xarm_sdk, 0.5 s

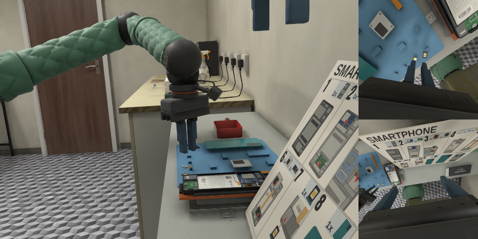R 772 -298 1177, 0 0 -100, 0 -100 0, 110. L 678 55 918, 0 -1 -100, -82 -58 0, 16. Camera 643 -675 1147, 3 98 -22, 100 -4 -6
right.set_servo_cartesian([771.6, -298.2, 1176.6, 180.0, 0.1, 0.0])
right.set_gripper_position(850)
left.set_servo_cartesian([678.5, 54.9, 917.8, 179.8, -0.5, -54.6])
left.set_gripper_position(122)

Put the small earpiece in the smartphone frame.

right.set_servo_cartesian([771.9, -298.7, 1176.3, 180.0, 0.2, 0.0])
left.set_servo_cartesian([668.7, 84.6, 896.4, 179.9, -0.2, -51.3])
